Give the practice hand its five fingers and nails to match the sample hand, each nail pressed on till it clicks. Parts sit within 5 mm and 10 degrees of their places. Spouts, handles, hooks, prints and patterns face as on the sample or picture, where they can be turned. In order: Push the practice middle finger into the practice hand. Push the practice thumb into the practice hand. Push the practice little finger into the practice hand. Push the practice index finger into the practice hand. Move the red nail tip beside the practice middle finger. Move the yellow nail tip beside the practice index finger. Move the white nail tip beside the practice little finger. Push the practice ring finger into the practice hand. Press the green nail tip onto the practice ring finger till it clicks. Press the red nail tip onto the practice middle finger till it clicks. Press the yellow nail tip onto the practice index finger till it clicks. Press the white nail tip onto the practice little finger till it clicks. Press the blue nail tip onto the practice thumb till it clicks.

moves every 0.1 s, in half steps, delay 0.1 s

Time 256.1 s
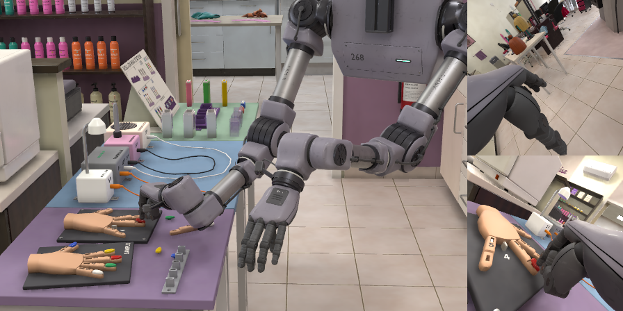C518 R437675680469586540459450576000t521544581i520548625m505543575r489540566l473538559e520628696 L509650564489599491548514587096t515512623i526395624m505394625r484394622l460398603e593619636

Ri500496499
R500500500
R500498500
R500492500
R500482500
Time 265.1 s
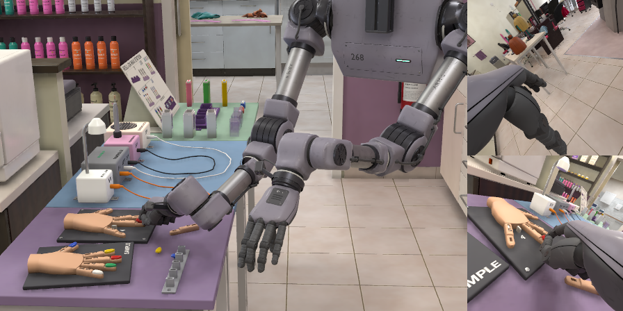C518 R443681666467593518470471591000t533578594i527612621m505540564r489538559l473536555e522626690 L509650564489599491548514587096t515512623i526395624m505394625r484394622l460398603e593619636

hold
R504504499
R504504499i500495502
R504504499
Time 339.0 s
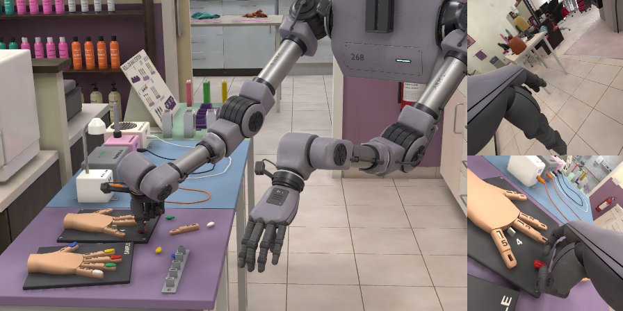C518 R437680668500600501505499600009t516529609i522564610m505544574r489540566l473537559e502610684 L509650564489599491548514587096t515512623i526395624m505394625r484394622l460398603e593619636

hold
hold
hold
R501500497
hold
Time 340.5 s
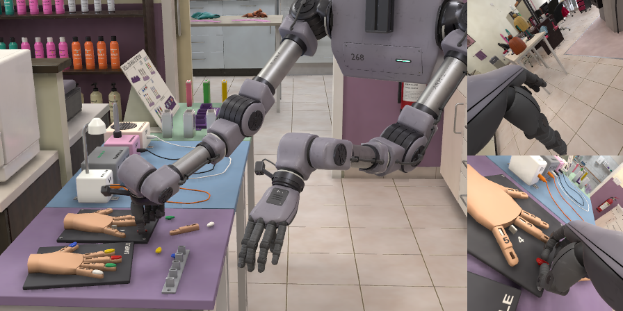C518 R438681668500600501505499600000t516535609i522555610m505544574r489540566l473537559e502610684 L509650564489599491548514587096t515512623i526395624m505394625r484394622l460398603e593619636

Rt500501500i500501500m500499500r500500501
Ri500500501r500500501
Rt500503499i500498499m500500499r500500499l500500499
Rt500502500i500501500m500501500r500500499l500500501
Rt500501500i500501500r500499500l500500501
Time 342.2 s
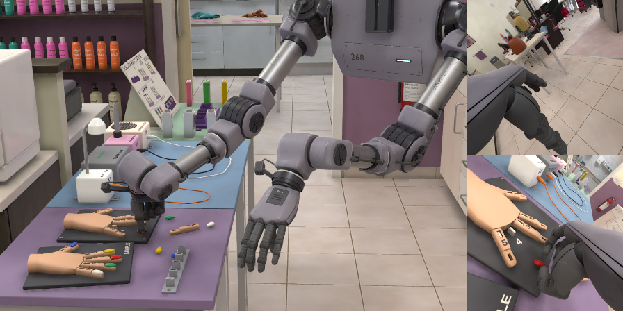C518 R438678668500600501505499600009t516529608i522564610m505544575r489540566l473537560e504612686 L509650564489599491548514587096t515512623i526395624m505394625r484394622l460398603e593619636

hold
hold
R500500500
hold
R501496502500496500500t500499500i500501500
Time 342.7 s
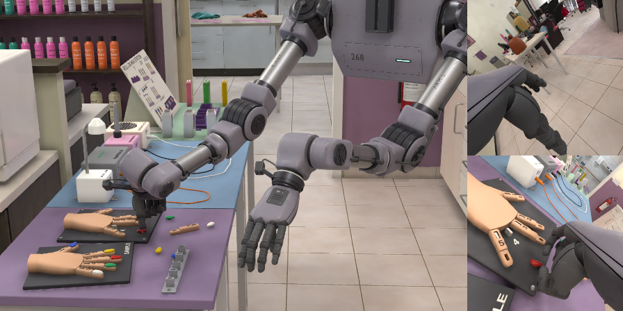C518 R439677668500600501505499600009t516529608i522564610m505544575r489540566l473537560e504613686 L509650564489599491548514587096t515512623i526395624m505394625r484394622l460398603e593619636

R497490503503488501500
R493486504507474502500
R490490507512458505500
R487496512515444508500
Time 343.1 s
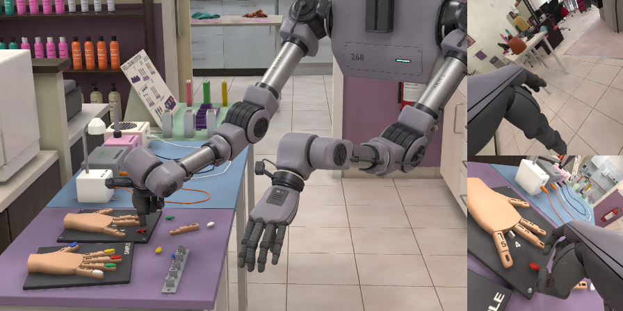C518 R437674669497600506486494599011t515528608i522565610m505544575r489540566l473537560e507617689 L509650564489599491548514587096t515512623i526395624m505394625r484394622l460398603e593619636

R486500515518436509500
R485500513516438512500
R485502511512442513500
R488506510510452512500
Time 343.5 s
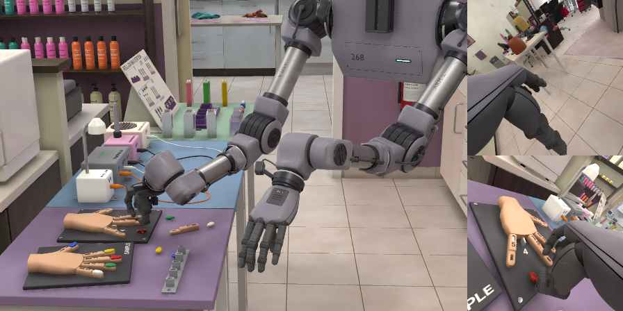C518 R433674672485598513444480581011t515528608i522565610m505544575r489540566l473537560e516628699 L509650564489599491548513587096t515512623i526395624m505394625r484394622l460398603e593619636

R492508509505468509500
R493508504502480508500
hold
hold
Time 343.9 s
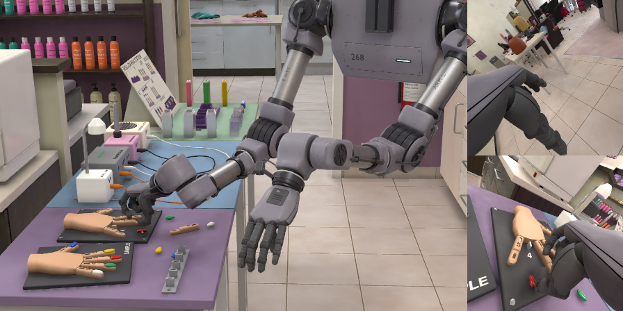C518 R432676673478597514432475569011t515528608i522565610m505544575r489540566l473537560e520631704 L509650564489599491548513587096t515512623i526395624m505394625r484394622l460398603e593619636

hold
hold
R500508500
R500516500
R501516497
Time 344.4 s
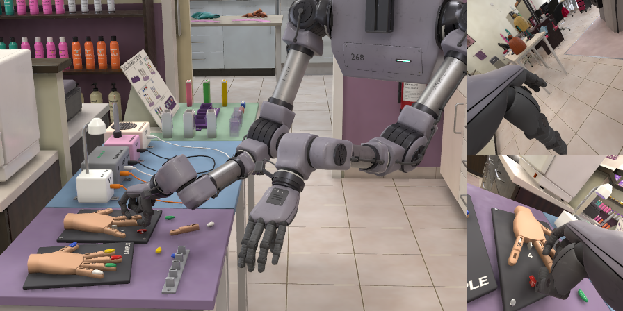C518 R432677673478597513433475569011t515528608i522565610m505544575r489540566l473537560e520631704 L509650564489599491548514587096t515512623i526395624m505394625r484394622l460398603e593619636

R501512496
R500506494
R502502493
R502502493
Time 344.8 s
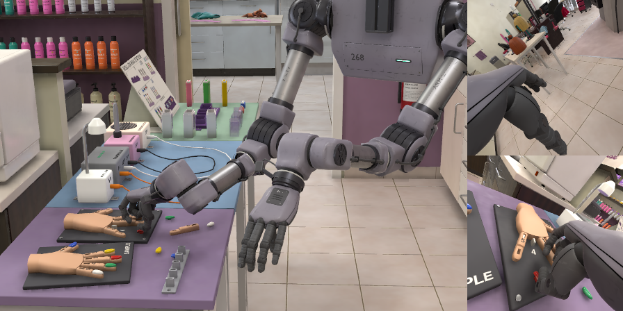C518 R432679672478597513433475569011t515528608i522565610m505544575r489540566l473537560e520631703 L509650564489599491548514587096t515512623i526395624m505394625r484394622l460398603e593619636

R502502493t500500501
hold
Rt500499501
hold
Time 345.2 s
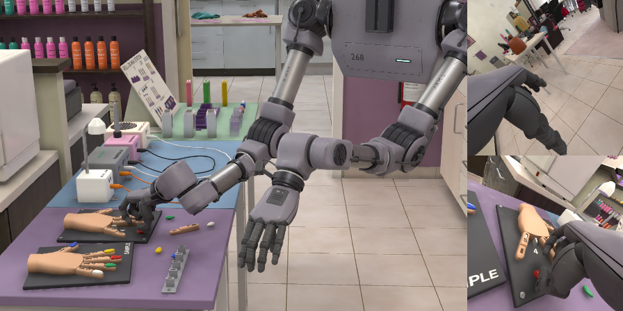C518 R432679671478597513433475569009t516529608i522565610m505544575r489540566l473537560e520630702 L509650564489599491548514587096t515512623i526395624m505394625r484394622l460398603e593619636

hold
R501498502t500498501
R501494502
R504490499
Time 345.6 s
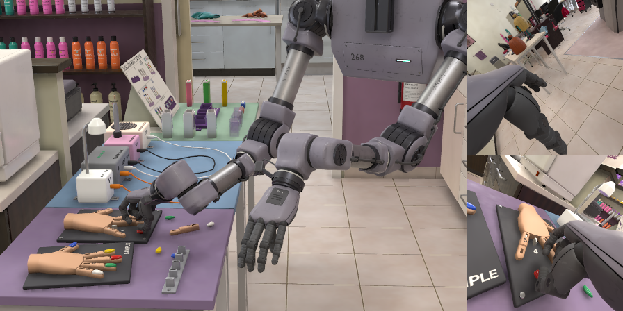C518 R432678671478597513433475569011t515528609i522565610m505544575r489540566l473537560e520631702 L509650564489599491548514587096t515512623i526395624m505394625r484394622l460398603e593619636

R507484496
R510480493t500501500
R512478492
R509486495
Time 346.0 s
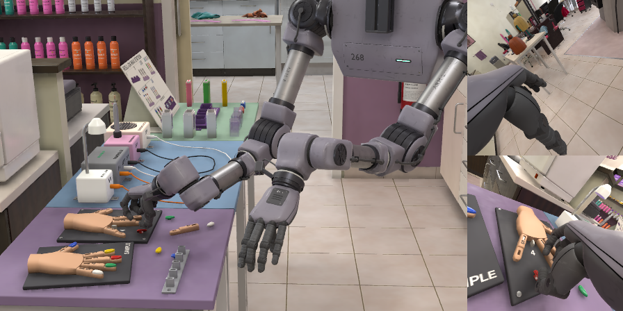C518 R434675670478597513433475569011t516528609i522565610m505544575r489540566l473537560e521631702 L509650564489599491548514587096t515512623i526395624m505394625r484394622l460398603e593619636

hold
hold
hold
R497502505500510500500
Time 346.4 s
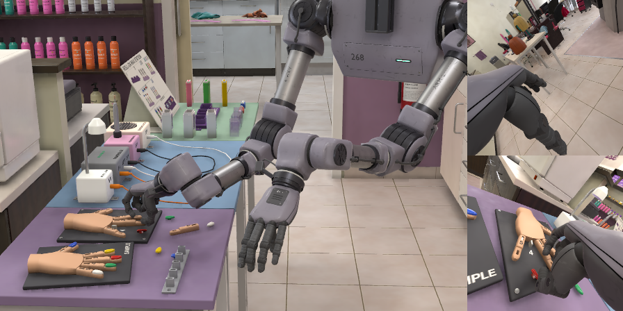C518 R435674670478597513433475569010t516529609i522565610m505544575r489540566l473537560e522631702 L509650564489599491548514587096t515512623i526395624m505394625r484394622l460398603e593619636

R497506509500520500500
R495506510500524500500
R495508512500526500500
R498508513502526499500
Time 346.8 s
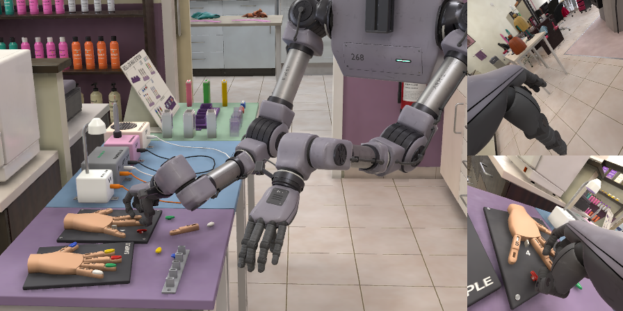C518 R434675672480597517445475580010t516529609i522565610m505544575r489540566l473537560e518628698 L509650564489599491548514587096t515512623i526395624m505394625r484394622l460398603e593619636

R497508511502524499500
R497508509500520500500
R498510507500514500500
R499512504500508500500
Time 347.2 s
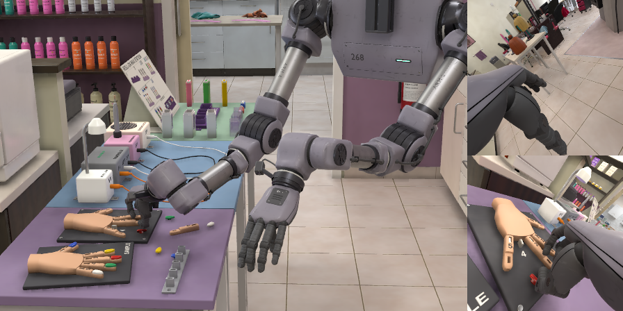C518 R434677674483596520458474587010t516529609i522565610m505544575r489540566l473537560e514625695 L509650564489599491548514587096t515512623i526395624m505394625r484394622l460398603e593619636

R501512502
R500508500
hold
hold
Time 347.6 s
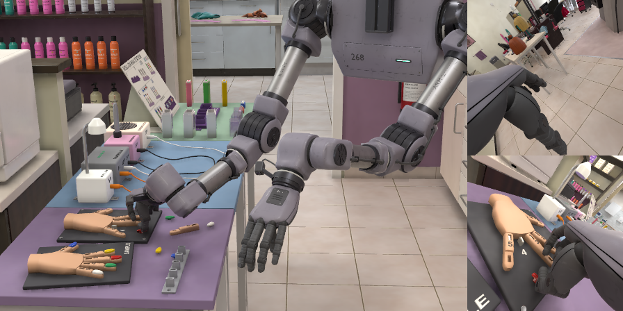C518 R434679675483596520459475588010t515529609i522565610m505544575r489540566l473537560e514624694 L509650564489599491548514587096t515512623i526395624m505394625r484394622l460398603e593619636

hold
Rt500499499
hold
R499500498
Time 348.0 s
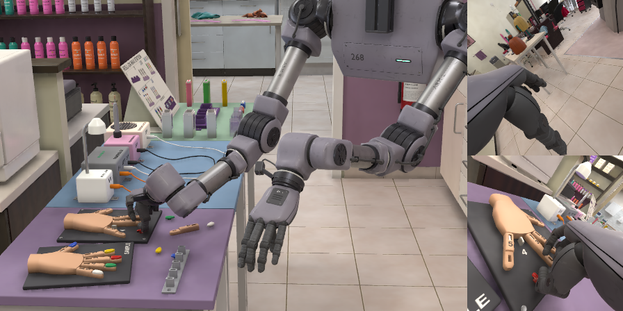C518 R434679675483597520459475588011t515528608i522565610m505544575r489540566l473537560e514624694 L509650564489599491548514587096t515512623i526395624m505394625r484394622l460398603e593619636

R501500496
R501500496
R501500496t500500501
R501500496
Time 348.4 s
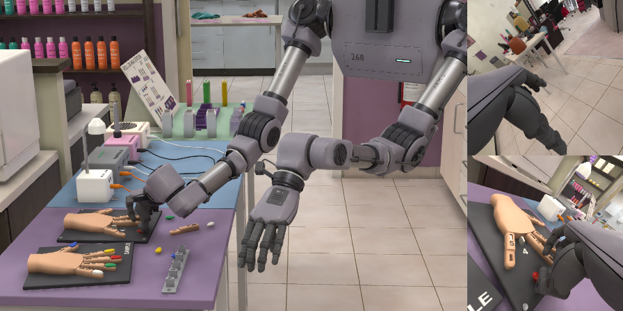C518 R434679674483597520459475588011t515528608i522565610m505544575r489540566l473537560e514624693 L509650564489599491548514587096t515512623i526395624m505394625r484394622l460398603e593619636

R502500493
hold
R501500496
hold
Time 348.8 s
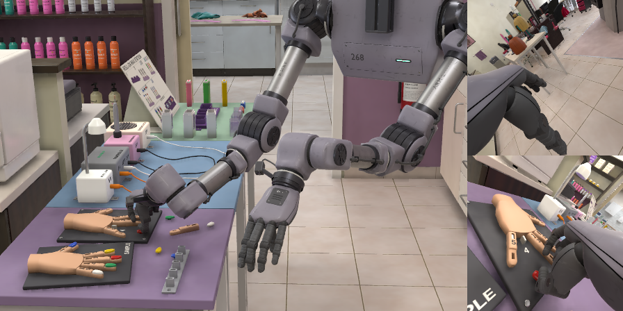C518 R434679673483597520459475588010t515529608i522565610m505544575r489540566l473537560e513623692 L509650564489599491548514587096t515512623i526395624m505394625r484394622l460398603e593619636

hold
hold
hold
R500496500
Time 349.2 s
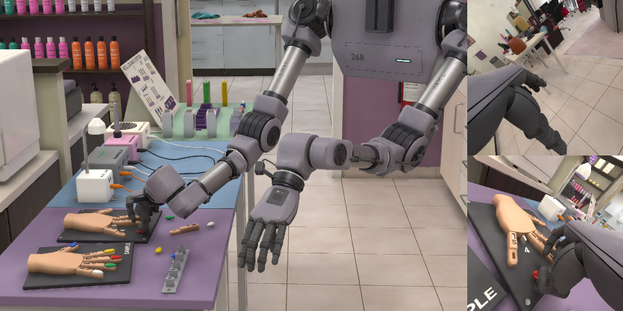C518 R434679672483597520459475588010t515529608i522565610m505544575r489540566l473537560e513623692 L509650564489599491548514587096t515512623i526395624m505394625r484394622l460398603e593619636

R500492500499502498500
R501492497497504499500
R503492495495510497500
R506496494492518494500
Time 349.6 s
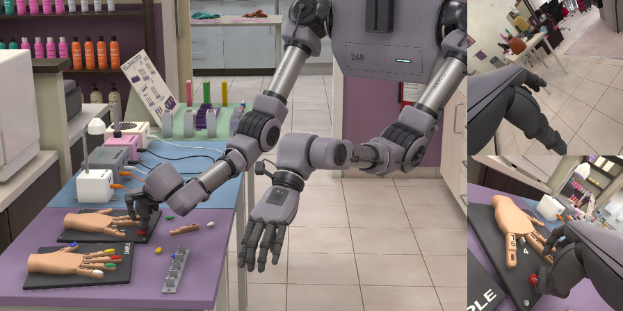C518 R434677672485597519462477590011t515528609i522565610m505544575r489540566l473537560e513622691 L509650564489599491548514587096t515512623i526395624m505394625r484394622l460398603e593619636

R508496491489526491500
R507496489487528492500
R507498489487530492500
R510500491487530492500
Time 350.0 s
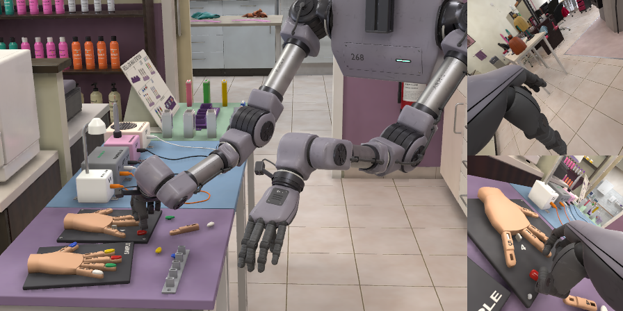C518 R436677670494599512480487597011t515528609i522565610m505544575r489540566l473537560e508617687 L509650564489599491548514587096t515512623i526395624m505394625r484394622l460398603e593619636

R510498491486530494500
R508498491486526496500
R506498494488520495500
R503498495493512498500
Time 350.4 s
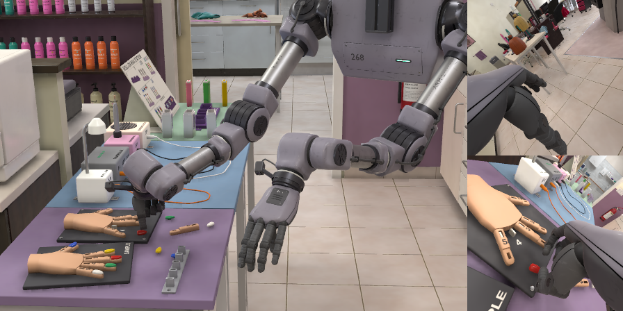C518 R438676667499600502500498600011t515528609i522565610m505544575r489540566l473537560e505614686 L509650564489599491548514587096t515512623i526395624m505394625r484394622l460398603e593619636

hold
hold
hold
R499494503504490499500
R495490504506480500500
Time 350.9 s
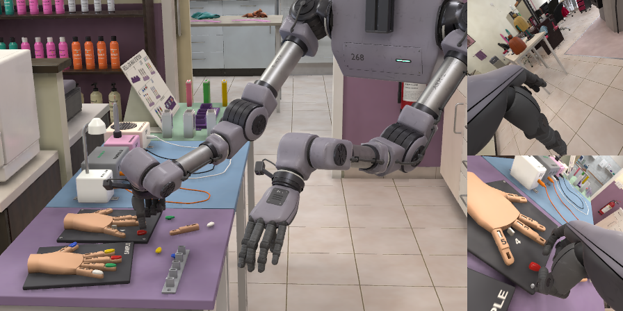C518 R438676667500600502501498600011t515528609i522565610m505544575r489540566l473537560e505614686 L509650564489599491548514587096t515512623i526395624m505394625r484394622l460398603e593619636

R493492504509466503500
R489496506513454506500
R488500508516444510500
R486500509516440512500
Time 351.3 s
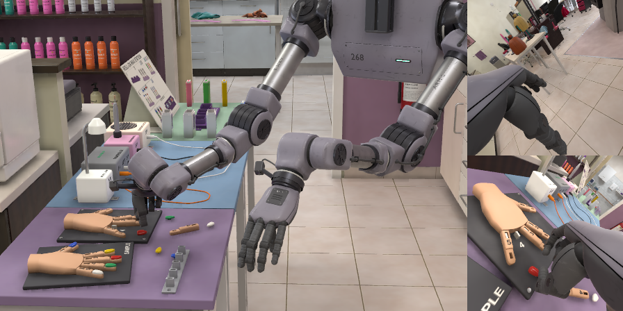C518 R436674668495599509473490596011t515528609i522565610m505544575r489540566l473537560e511620691 L509650564489599491548514587096t515512623i526395624m505394625r484394622l460398603e593619636

R488502508514442512500
R490504507511452513500
R491508505507464510500
R495510504504478507500
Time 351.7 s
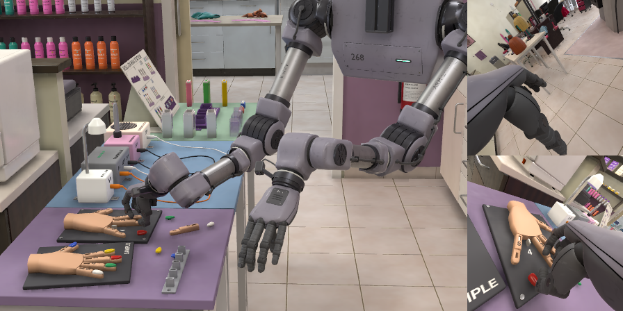C518 R433675670482597514439477576011t515528609i522565610m505544575r489540566l473537560e518629699 L509650564489599491548513587096t515512623i526395624m505394625r484394622l460398603e593619636

R496506501501488504500
hold
hold
hold
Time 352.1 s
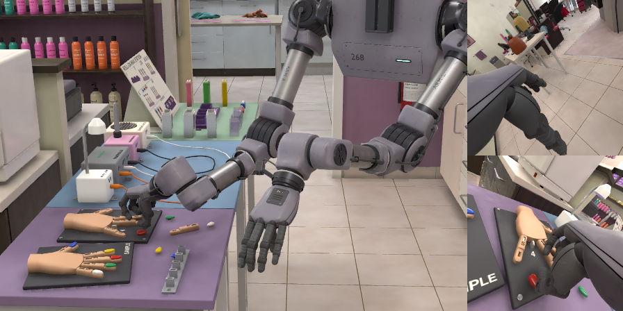C518 R432676671479597514434475571011t515528609i522565610m505544575r489540566l473537560e519630701 L509650564489599491548514587096t515512623i526395624m505394625r484394622l460398603e593619636

R500508500
R500514500500502500500
R501514502499502503500
R501510502
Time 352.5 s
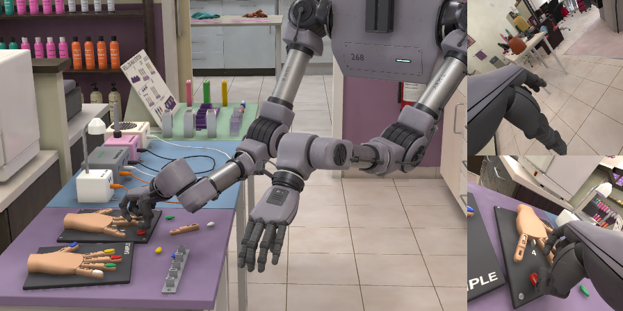C518 R432678671479597514434475571011t515528609i522565610m505544575r489540566l473537560e519630701 L509650564489599491548514587096t515512623i526395624m505394625r484394622l460398603e593619636

R500508506
R500504506
R501502508
R501502508
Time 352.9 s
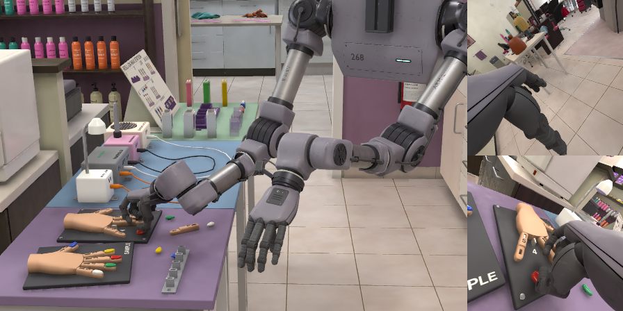C518 R432679672478597514435475571010t515529608i522565610m505544575r489540566l473537560e520630702 L509650564489599491548514587096t515512623i526395624m505394625r484394622l460398603e593619636

hold
hold
hold
R500498500t500499500
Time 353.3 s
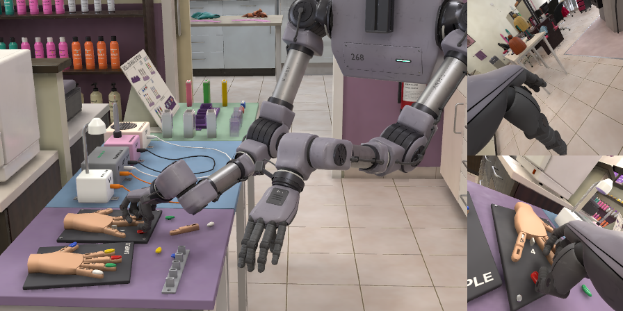C518 R432679672478597514435475572010t515529608i522565610m505544575r489540566l473537560e520630703 L509650564489599491548514587096t515512623i526395624m505394625r484394622l460398603e593619636

R500492500
R502488499
R505484496
R512480492
